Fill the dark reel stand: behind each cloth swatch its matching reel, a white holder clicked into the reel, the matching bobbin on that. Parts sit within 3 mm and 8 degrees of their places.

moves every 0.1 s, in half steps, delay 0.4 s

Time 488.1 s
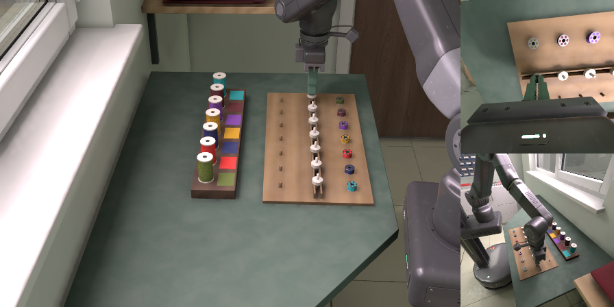C534 R545693595500600500493500400004e562570531

R419458505
R406464504
R400468503
R399472505
R399478505
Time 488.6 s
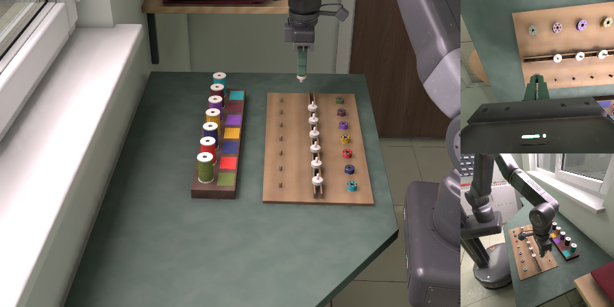C534 R537680596500600500493500400004e561565526

R399482505
R402486504
R408490505
R424498503
R445504501
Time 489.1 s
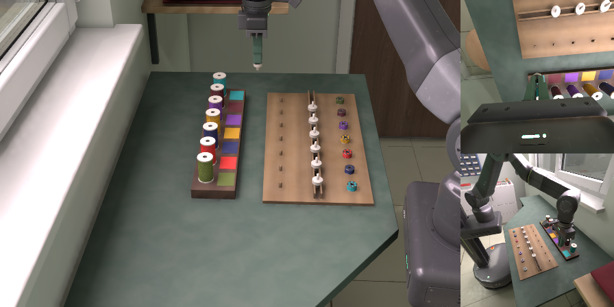C534 R512673597501600500493500400004e549571524

R471512500
R490514498
R501510498
hold
hold
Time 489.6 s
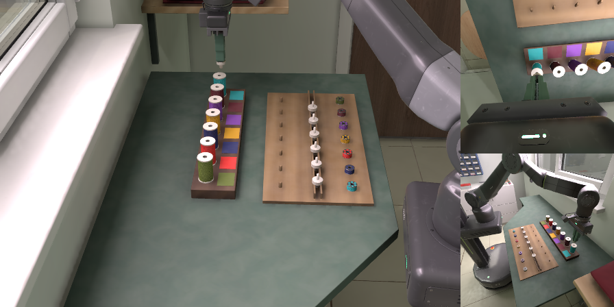C534 R489672599500600500493500400004e538584525

hold
R501504498
R503510499
R503514499
R503514499
R501516498
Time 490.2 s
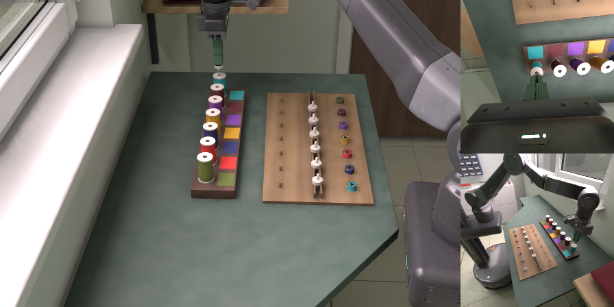C534 R489674599500600500493500400004e537585525

R501518498
R501522498
R501524498
R501528498
R502524496
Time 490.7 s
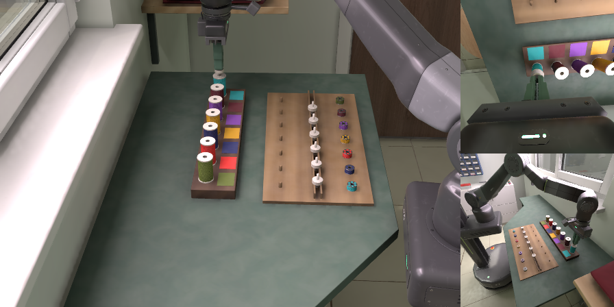C534 R489678599500600500493500400004e536587526

R502526496
R501526498500500500500
hold
hold
R502510496
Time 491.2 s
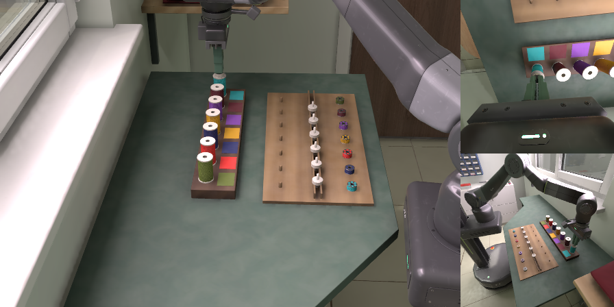C534 R489680599500600500493500400004e536588527

R502496496
R501490498
R501486498
R502486496
hold
hold
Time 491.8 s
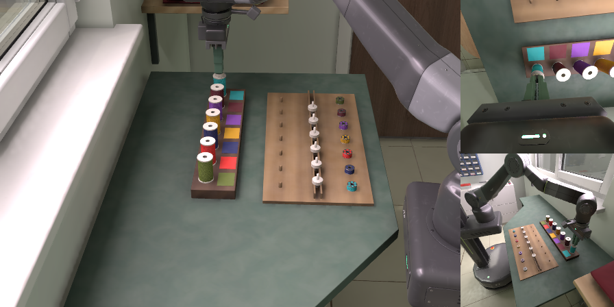C534 R489680599500600500493500400004e536588526

hold
R501504498
R501510498500500500515
hold
hold
R501498498
